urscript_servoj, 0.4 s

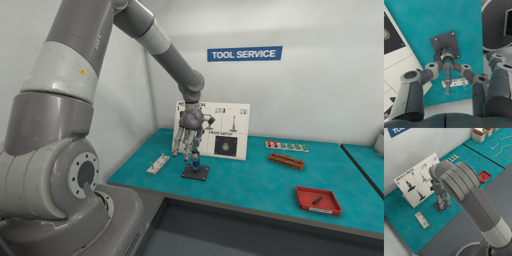R joints -12 38 -27 104 10 51 160, 595 -82 161, 0 1 -100, -94 35 0, 17, tips 0 -22 175, 30 94 176, 0 19 177, -30 96 176. Torso joints 827. Base. Camera -97 -284 590, 87 26 -43, 26 -96 -5
servoj([-0.2150, 0.6605, -0.4710, 1.8145, 0.1828, 0.8966, 2.7895])
rq_move(226)
set_thumb([0.000, -0.022, 0.175])
set_index([0.030, 0.094, 0.176])
set_middle([0.000, 0.019, 0.177])
set_ring([-0.030, 0.096, 0.176])
set_torso([0.827])
set_base([0.000, 0.000, 0.0000])

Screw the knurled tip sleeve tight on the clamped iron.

servoj([-0.2722, 0.6782, -0.5474, 1.8147, 0.2417, 0.9143, 3.0024])
rq_move(220)
set_thumb([0.000, -0.024, 0.175])
set_index([0.030, 0.095, 0.176])
set_middle([0.000, 0.021, 0.178])
set_base([0.000, 0.000, 0.0002])
